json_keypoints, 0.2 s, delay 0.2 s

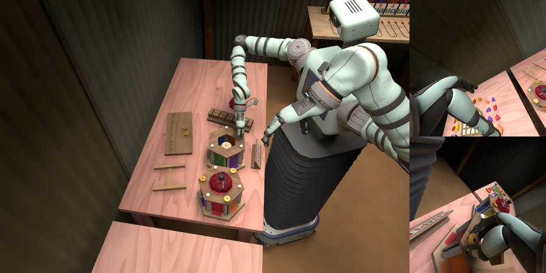R 335 -112 1022, 0 0 -100, 37 93 0, 17, tips 13 24 104, 22 54 106, 4 53 104. L 421 343 1529, 0 0 -100, -100 0 0, 81, tips 13 10 103, 18 -89 104, 3 -90 105. Base. Camera 685 683 1987, -13 -64 -76, -97 24 -3
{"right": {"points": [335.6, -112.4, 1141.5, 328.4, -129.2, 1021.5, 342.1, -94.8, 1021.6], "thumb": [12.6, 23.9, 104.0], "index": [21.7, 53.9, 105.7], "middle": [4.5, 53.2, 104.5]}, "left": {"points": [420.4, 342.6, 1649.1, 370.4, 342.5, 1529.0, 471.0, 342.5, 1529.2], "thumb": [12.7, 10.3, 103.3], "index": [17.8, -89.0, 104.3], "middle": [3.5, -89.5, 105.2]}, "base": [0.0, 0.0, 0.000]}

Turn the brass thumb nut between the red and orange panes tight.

{"right": {"points": [334.9, -111.4, 1138.2, 328.2, -121.1, 1018.3, 340.5, -102.8, 1018.2], "thumb": [16.8, 47.4, 95.1], "index": [18.6, 39.9, 101.0], "middle": [4.3, 43.7, 100.6]}, "left": {"points": [420.8, 342.5, 1649.1, 370.7, 342.4, 1529.0, 471.3, 342.4, 1529.2]}, "base": [-0.1, -0.1, 0.000]}
